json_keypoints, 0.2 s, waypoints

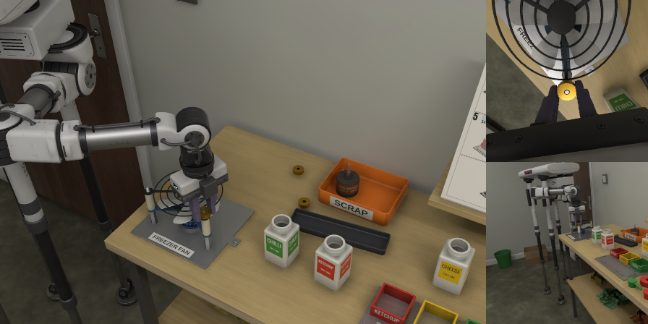R 619 -273 121, 1 0 -100, 70 71 0, 27. Base. Camera 883 -1124 998, -15 75 -64, 99 16 -5
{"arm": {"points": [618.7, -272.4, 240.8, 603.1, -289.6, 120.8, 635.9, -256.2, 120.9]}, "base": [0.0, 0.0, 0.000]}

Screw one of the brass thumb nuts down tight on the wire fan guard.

{"arm": {"points": [618.2, -272.6, 239.9, 608.4, -272.6, 119.9, 628.3, -274.6, 119.9]}, "base": [-0.4, 0.1, 0.000]}
